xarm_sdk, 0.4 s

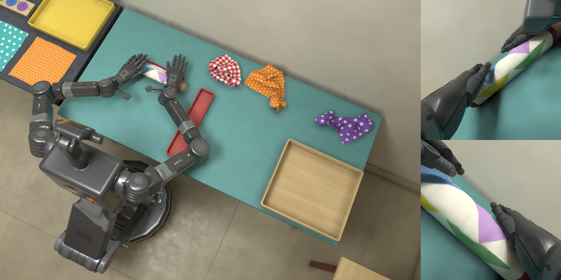R 675 -58 -6, 42 9 -90, 88 19 43, 30, tips 56 104 74, 27 144 97, 4 154 102, -17 145 98, -40 123 85. L 591 111 12, 43 -9 -90, -88 18 -44, 29, tips 56 -104 74, 27 -143 96, 4 -153 102, -17 -145 97, -40 -123 86. Base. Camera -3 -558 1626, 26 11 -96, 42 -91 1
right.set_servo_cartesian([675.1, -57.9, -5.6, 154.2, 0.0, 102.3])
right.set_gripper_position(264)
right.move_thumb(55.7, 103.9, 74.4)
right.move_index(27.1, 143.7, 97.0)
right.move_middle(4.5, 153.7, 101.8)
right.move_ring(-17.4, 144.8, 97.7)
right.move_little(-39.6, 122.9, 85.3)
left.set_servo_cartesian([591.2, 111.1, 11.8, -153.8, 0.1, -101.7])
left.set_gripper_position(259)
left.move_thumb(55.6, -104.0, 74.3)
left.move_index(27.0, -143.4, 96.3)
left.move_middle(4.2, -153.1, 102.2)
left.move_ring(-17.4, -144.8, 96.9)
left.move_little(-39.7, -122.6, 85.7)
base.move(0.0, 0.0, 0.0)

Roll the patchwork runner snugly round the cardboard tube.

right.set_servo_cartesian([675.5, -57.9, -6.2, 154.1, 0.1, 102.3])
right.set_gripper_position(262)
right.move_thumb(55.1, 103.8, 74.1)
right.move_index(27.4, 143.0, 96.5)
right.move_middle(4.4, 152.9, 102.3)
right.move_ring(-17.5, 144.9, 97.5)
right.move_little(-39.7, 122.2, 85.8)
left.set_servo_cartesian([585.0, 120.2, 2.1, -153.8, 0.0, -101.0])
left.set_gripper_position(258)
left.move_thumb(54.9, -103.9, 73.9)
left.move_index(27.0, -143.8, 95.9)
left.move_middle(4.3, -153.1, 102.2)
left.move_ring(-17.4, -145.2, 96.6)
left.move_little(-39.7, -122.3, 86.1)
